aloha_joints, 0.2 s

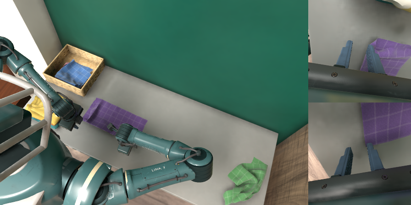R joints 93 55 -123 137 -120 68 -3, 309 -200 825, 13 0 -99, 99 2 13, 30. L joints 96 22 -121 128 67 -67 21, 310 69 824, 14 0 -99, 99 0 14, 30. Torso joints 372. Base. Camera -15 -396 1911, 46 15 -88, 39 -92 5
[1.673, 0.386, -2.118, 2.233, 1.172, -1.163, 0.374, 0.27, 1.628, 0.963, -2.142, 2.392, -2.093, 1.191, -0.047, 0.28, 0.372, 0.000, 0.000, 0.000]

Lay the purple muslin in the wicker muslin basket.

[1.755, 0.415, -2.065, 2.229, 1.364, -1.155, 0.266, 0.27, 1.740, 0.971, -2.114, 2.386, -1.878, 1.218, -0.137, 0.28, 0.370, 0.000, 0.000, 0.000]
